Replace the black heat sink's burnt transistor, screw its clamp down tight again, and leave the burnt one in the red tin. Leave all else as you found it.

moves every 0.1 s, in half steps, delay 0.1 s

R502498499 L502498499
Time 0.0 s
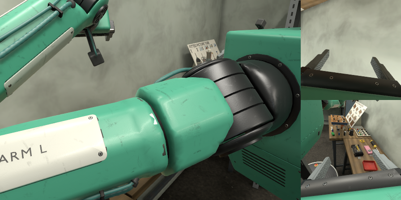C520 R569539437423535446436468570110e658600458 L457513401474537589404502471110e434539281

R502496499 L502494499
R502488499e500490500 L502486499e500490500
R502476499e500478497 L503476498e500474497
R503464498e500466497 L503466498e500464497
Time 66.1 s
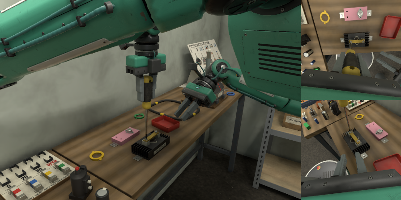C520 R523580419434564460448500585024e646576424 L498557404500600500583500555031e432515340

L503498500500612500500
L503498498497610500500
L502498499497612500500
L503498498500612500500e494474505
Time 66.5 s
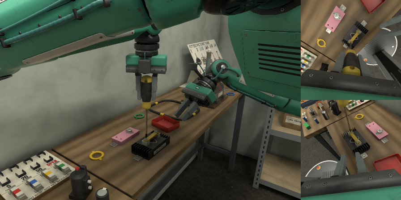C520 R523580419434564460448500585024e646576423 L498557404500600500597500476031e431512341

L503498498500612500500
L503498498497612500500
L502498499497612500500
L500498497499612498500
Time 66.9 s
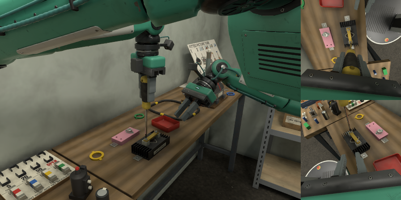C520 R524580419434564460448500585024e646576424 L499557404500600499547500412031e430507342

L500498497500612500500
L502498496500612500500
L502496499499612498500
L502496499497612500500
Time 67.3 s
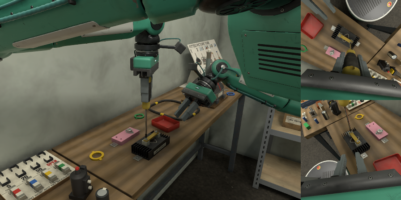C520 R523580419434564460448500585024e646576424 L498557403500600500467500406031e429504342

L500498497498612501500e495476504
L500498497500612500500
L499498498499612498500
L500500500499606498500
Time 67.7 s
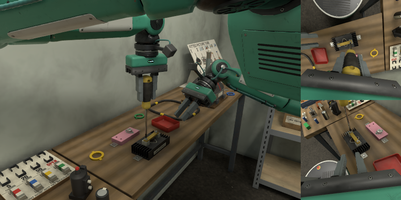C520 R523580419434564460448500585024e646576424 L498557403499600500408499461031e428500343

L502506499499582498500
L502512499500552500500
L502508499500526500500
L502504499
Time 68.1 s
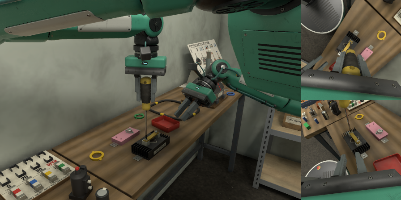C520 R523580419434564460448500585024e646576423 L498558403500600500402500521031e428499342

hold
hold
L503504498500454500500
L503504498501408502500
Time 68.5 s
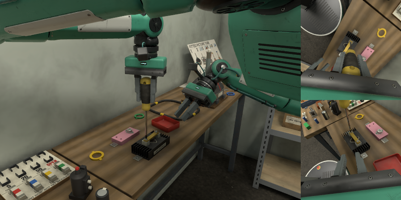C520 R524580419434564460448500585024e646576423 L498558403500600500403500525031e428498342

L504504499501390502500
L503504500502390499500
L503504500503390500500e502512499
L504504499503388500500
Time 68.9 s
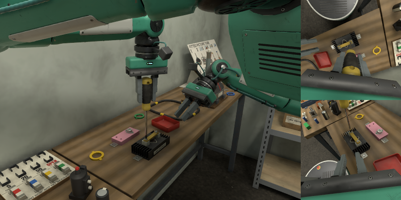C520 R524580419434564460448500585024e646576424 L498558403500600500411500455031e429502342

L503504500501388502500
L503504500503388500500
L503504500503388500500
L503504500503388500500
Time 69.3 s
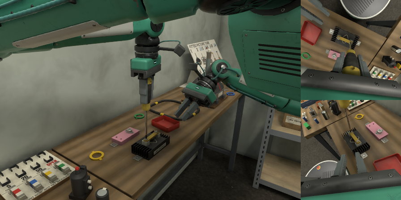C520 R524580419434564460448500585024e646576424 L498558404500600500471500404031e429505342

L503504500503388500500
L501504502503388500500e505518496
L500504500503388500500
L500504500503388500500
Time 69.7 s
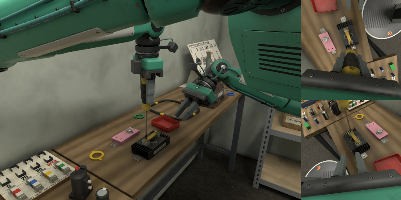C520 R524580419434564460448500585024e646576424 L499558404500600500550500413031e430509342

L500504500501388502500
L500504500501390502500
L499504498503388500500e505518494
L500504497503388500500
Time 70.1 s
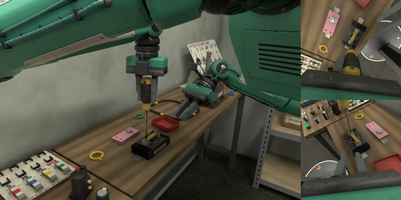C520 R524580419434564460448500585024e646576424 L498558404500600500597500476031e432514341

L500504497501388502500
L500504497501390502500
L500504497500388500500
L500504497500388500500e506518495
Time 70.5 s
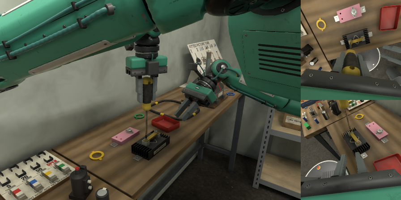C520 R524580419434564460448500585024e646576424 L498558404500600500584500554031e433518340

L502504496501388502500e499500498
L502502496501398502500e496494498
L500496497500448500500
L500490497499508498500
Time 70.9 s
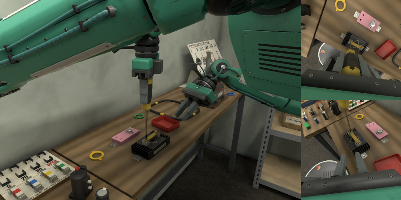C520 R524580419434564460448500585024e646576424 L498558404499600500522500598031e433519340

L503488498499562498500
L504492499500594500500
L503496500498608501500
L503498500497612500500e491472509
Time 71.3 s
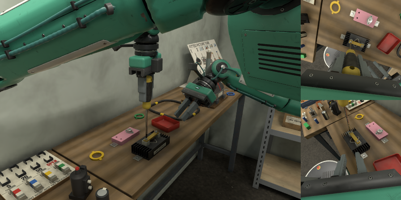C520 R523580419434564460448500585024e646576423 L498557404500600500554500584031e432516340

L503498500497612500500
L503498500499612498500
L503498498499612498500
L503498498500612500500
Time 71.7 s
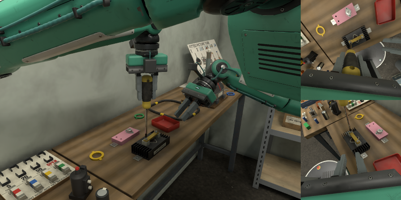C520 R524580419434564460448500585024e646576423 L498557404500600500599500517031e431511341

L503496498500612500500
L503498498497612500500
L502498499497612500500
L502498499498612501500
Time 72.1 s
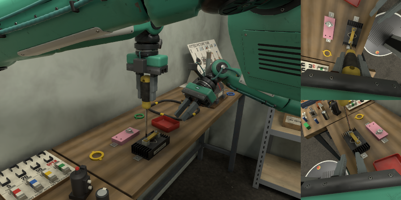C520 R524580419434564460448500585024e646576424 L498557404500600500579500439031e430508342

L502498496500612500500e497480502
L502498496499612498500
L500498497499610498500
L502498499500610500500
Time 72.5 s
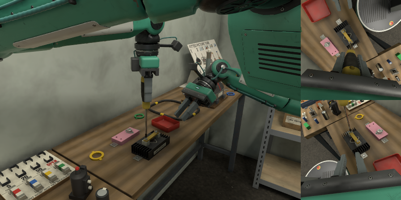C520 R523580419434564460448500585024e646576423 L498557403500600500508500400031e429504342

L502498499500612500500
L502498499498612501500e498480507
L500496497497612500500
L500498497497612500500
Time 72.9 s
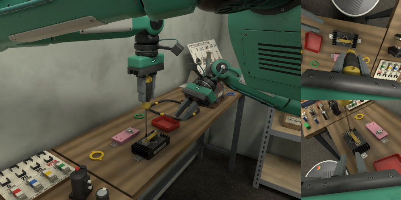C520 R523580419434564460448500585024e646576423 L498557403500600500432500427031e429501343

L499498498499612498500
L500500500499608498500
L500506500500582500500
L502512499500552500500
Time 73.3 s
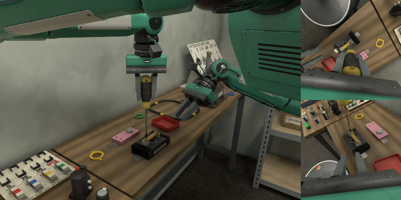C520 R523580419434564460448500585024e646576423 L498557403500600500400500500031e428498343

L503508498500526500500
L502504499
hold
hold
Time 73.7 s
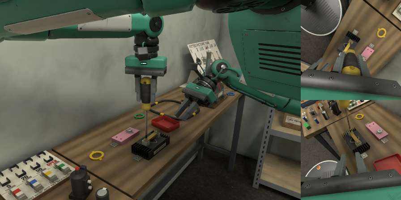C520 R524580419434564460448500585024e646576423 L498558403500600500403500525031e428498343

L502504499500454500500e501504502
L503504498501408502500
L503504498501390502500
L503504498501388502500
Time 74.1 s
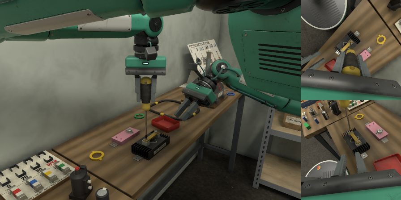C520 R524580419434564460448500585024e646576424 L498558403500600500400500493031e428498343

L504504499503388500500
L504504499503390500500e504518499
L503504500503388500500
L503504500502388499500
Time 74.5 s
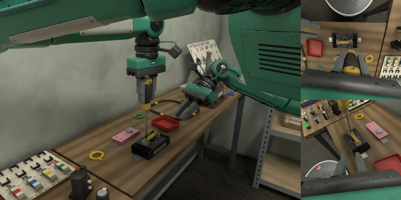C520 R524580419434564460448500585024e646576424 L498558403499600500436500423031e429502342

L503504500503388500500
L503504500501388502500e503516500
L501504502503388500500
L501504502503388500500
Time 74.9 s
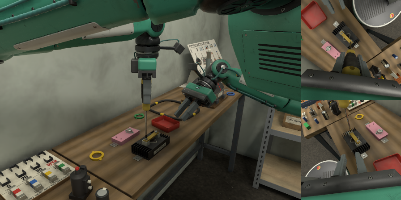C520 R524580419434564460448500585024e646576424 L498558404500600500511500401031e430506342

L500504500503388500500
L500504500503388500500
L500504500503388500500e506520495
L500504500501388502500
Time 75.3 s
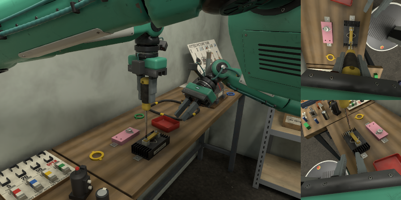C520 R524580419434564460448500585024e646576424 L498558404500600500580500440031e431510341

L500504500501388502500
L500504497503388500500e505518494
L500504497503388500500
L500504497501390502500
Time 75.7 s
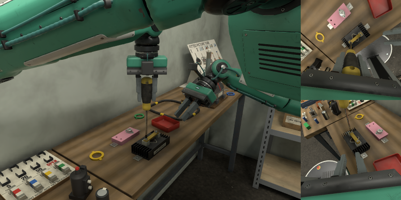C520 R524580419434564460448500585024e646576424 L498558404500600500599500517031e432514341

L500504497501390502500
L500504497501388502500
L500504497501388502500e506520495
L500502497500398500500
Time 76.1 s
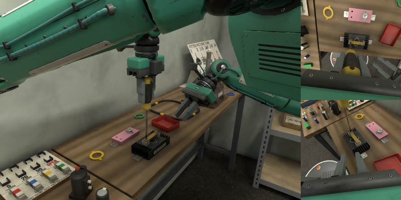C520 R524580419434564460448500585024e646576424 L498558404500600500556500583031e433518340

L500496497500448500500
L502490496500508500500
L503488498500560500500
L503492500499594498500
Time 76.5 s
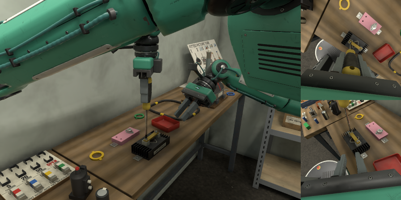C520 R523580419434564460448500585024e646576424 L497557404500600500523500597031e434520340

L503496500497608500500
L503498500498612501500
L503498500500612500500
L504498499499612498500
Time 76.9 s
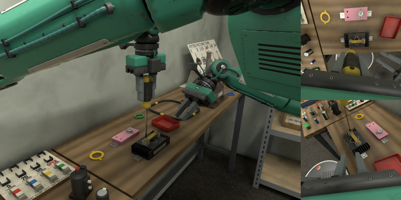C520 R523580419434564460448500585024e646576424 L498557404500600500583501556031e432516341

L503498498497612500500e492474506
L503498498497612500500
L502498499499612498500
L502498499499612498500
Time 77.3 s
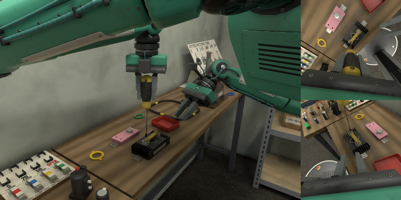C520 R523580419434564460448500585024e646576423 L498557404500600499597500476031e431511342

L503498498500612500500
L503498498500612500500
L503496498498612501500
L500498497498612501500
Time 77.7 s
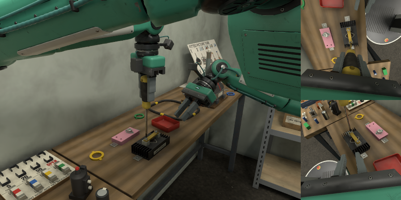C520 R523580419434564460448500585024e646576423 L498557404500600500547500412031e430508342

L500498497499612498500e496478501
L500498497499612498500
L502496499500612500500
L500498497498612501500
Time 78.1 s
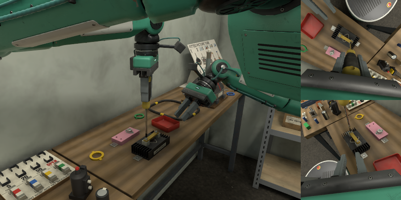C520 R523580419434564460448500585024e646576424 L498557404500600500467500406031e429504342

L500498497497612500500
L502498499499612498500
L502498499499612498500
L499500498500606500500e500482503
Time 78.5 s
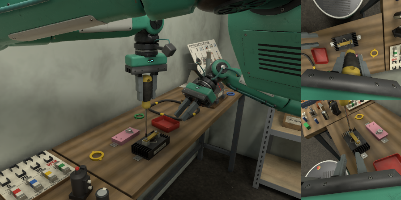C520 R524580419434564460448500585024e646576424 L498557403500600500408500461031e429501342

L500506500500582500500
L502512499500552500500
L502508499500526500500
hold
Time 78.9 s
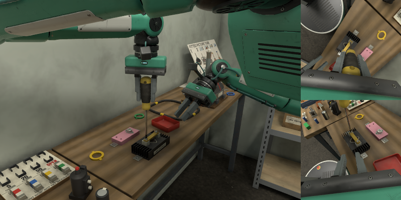C520 R524580419434564460448500585024e646576423 L498558403500600500402500521031e428499342

hold
L502504499500454500500
L503504498500408500500
L503504498501390502500
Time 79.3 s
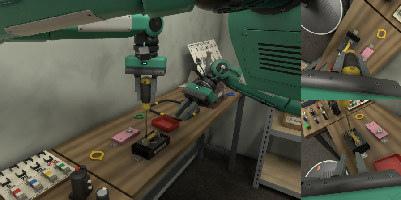C520 R524580419434564460448500585024e646576423 L498558403500600500401500513031e428499342

L504504499501390502500e501514502
L504504499500388500500
L503504500503388500500
L504504499503388500500
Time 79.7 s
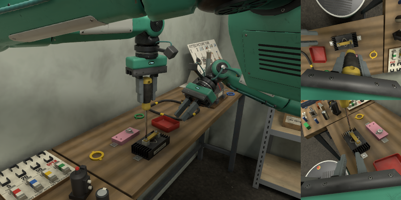C520 R524580419434564460448500585024e646576424 L498558403500600500422499438031e429502343

L503504500503388500500
L503504500503388500500
L503504500503388500500
L503504500503388500500e503514498
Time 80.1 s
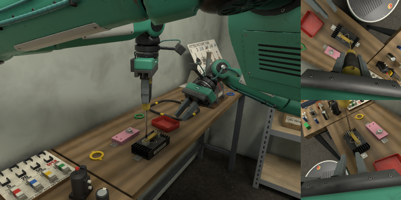C520 R524580419434564460448500585024e646576424 L498558404500600500491500400031e430506342

L501504502503388500500
L500504500503388500500
L500504500503390500500
L500504500503388500500
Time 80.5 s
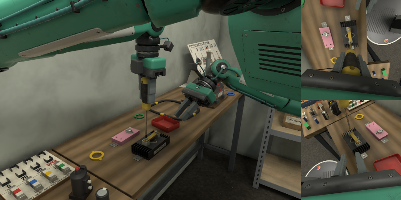C520 R524580419434564460448500585024e646576424 L498558404499600500566500425031e431510342

L500504500503388500500
L500504500503388500500
L500504500503388500500e506518495
L499504498501388502500
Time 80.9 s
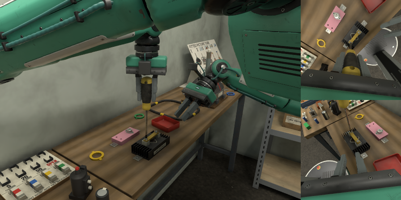C520 R524580419434564460448500585024e646576424 L498558404500600500600500496031e432515341

L500504497501388502500
L500504497501388502500
L500504497501390502500
L500504497503388500500e502506496
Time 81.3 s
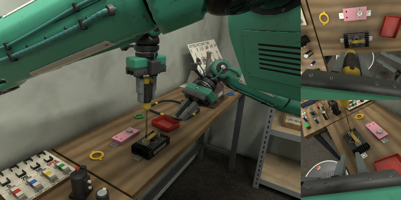C520 R524580419434564460448500585024e646576424 L498558404500600500572500570031e433519340

L500502497503398500500e495490496
L500496497500448500500
L502488499500508500500
L503488498500556500500
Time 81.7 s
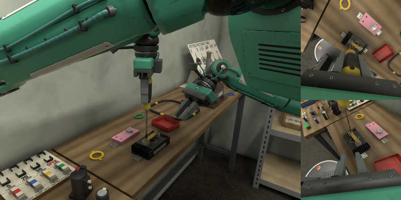C520 R524580419434564460448500585024e646576424 L498558404500600500517500599031e433519340

L503494498498586501500
L503498500497598500500
L503496500499600498500e494476505
L503498500499600498500
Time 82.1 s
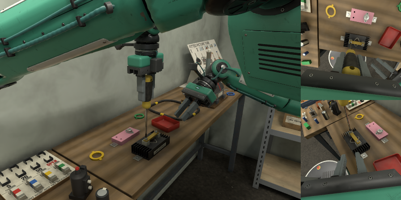C520 R524580419434564460448500585024e646576424 L498557404500600500566500575031e432515341

L503498500500602500500
L503498498498602501500
L503496498498602501500
L503498498497600500500
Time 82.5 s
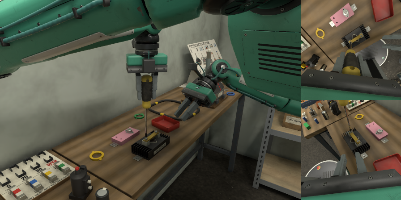C520 R523580419434564460448500585024e646576423 L498556404500600500600500509031e431511341

L502498499499600498500
L502498499499600498500e495478504
L503498498500600500500
L503498498498600501500
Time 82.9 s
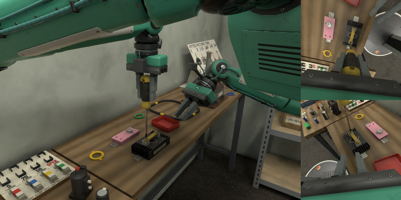C520 R523580419434564460448500585024e646576424 L498556404500600500579500439031e430508342

L503498498498602501500
L502498499499602498500
L500498497499598498500
L500506497500576500500
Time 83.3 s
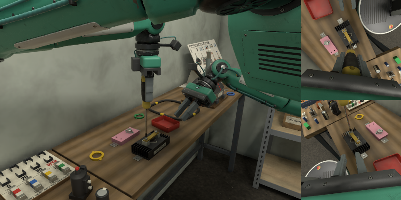C520 R524580419434564460448500585024e646576424 L499557404500600500516500401031e429505342

L503512498500550500500
L502510499500524500500
hold
hold
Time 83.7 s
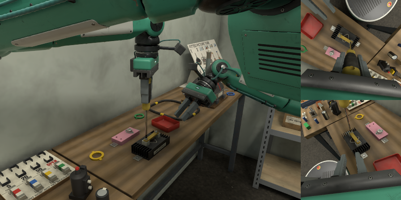C520 R524580419434564460448500585024e646576424 L498558404500600500476500403031e429504342

L502504499501456502500
L503504500501412502500e503514500
L503504500501394502500
L500504500503392500500
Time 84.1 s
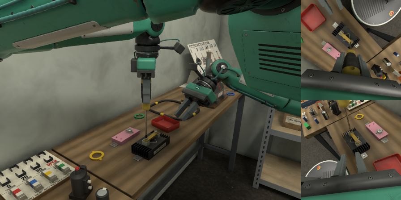C520 R524580419434564460448500585024e646576424 L498558404500600500506500400031e429505342

L500504500503390500500e504518495
L500504500503390500500
L500504500501390502500
L500504500501392502500
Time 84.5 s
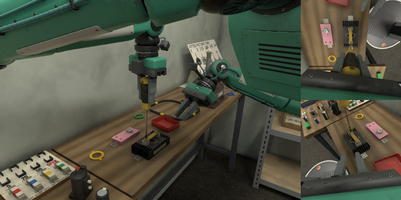C520 R524580419434564460448500585024e646576423 L498558404500600500575500434031e430508342

L500504500501392502500e503516498
L499504498503392500500
L500504497503390500500
L500504497501390502500
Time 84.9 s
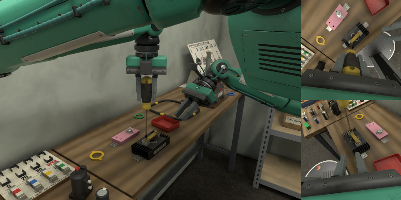C520 R524580419434564460448500585024e646576424 L498558404500600500600500506031e431512341

L500504497501392502500
L500504497501392502500
L500504497501390502500e505516496
L500502497500398500500
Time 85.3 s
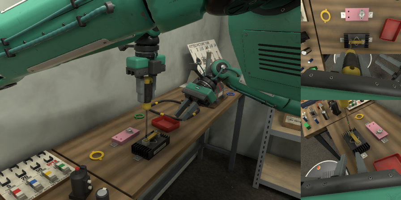C520 R524580419434564460448500585024e646576424 L498558404500600500566500575031e433517340

L500492497500434500500
L500482497
L503482498
hold
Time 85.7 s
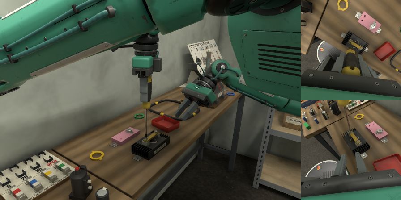C520 R523580419435564460448500585024e646576424 L497556404500600500523500597031e433518340

hold
hold
R495500496500496500500 L502486499
R485502493502490499500 L499474498503500500500e490470503
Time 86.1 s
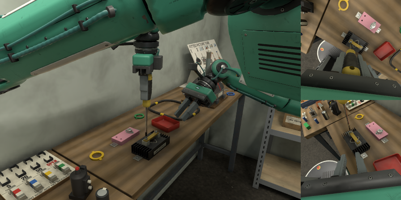C520 R523580419434564460448500585024e646576424 L498555404500600500523501597031e433518340

R467504489503482498500 L487462499507500500500e481452487
R452508485505476496500 L470460500514502499500e481458460
R443510482506470495500 L448480496526504501500e483474416
R436510480505466494500 L429504495534504502500
